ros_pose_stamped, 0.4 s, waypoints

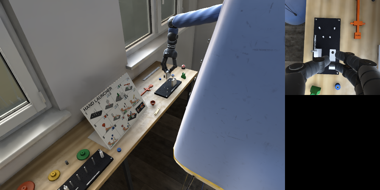R 665 -692 897, -1 26 -96, 100 -2 -2, 8, tips 0 -16 176, 15 14 178, -15 14 178. Base. Camera 8 454 1701, 50 -61 -62, -81 -58 -8
pose: {position: {x: 0.6647, y: -0.6925, z: 0.8967}, orientation: {x: -0.709, y: -0.693, z: -0.089, w: 0.098}}
gripper: {position: 0.0078}
thumb: {thumb_x: 0.0000, thumb_y: -0.0161, thumb_z: 0.1756}
index: {index_x: 0.0152, index_y: 0.0140, index_z: 0.1778}
middle: {middle_x: -0.0152, middle_y: 0.0144, middle_z: 0.1778}
base: {forward: 0.0000, left: 0.0000, turn_left: 0.000}

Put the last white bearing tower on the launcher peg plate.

pose: {position: {x: 0.6649, y: -0.6928, z: 0.8457}, orientation: {x: -0.706, y: -0.697, z: -0.082, w: 0.092}}
gripper: {position: 0.0000}
thumb: {thumb_x: 0.0000, thumb_y: 0.0060, thumb_z: 0.1650}
index: {index_x: 0.0152, index_y: -0.0046, index_z: 0.1700}
middle: {middle_x: -0.0152, middle_y: -0.0041, middle_z: 0.1700}
base: {forward: 0.0000, left: -0.0001, turn_left: -0.001}
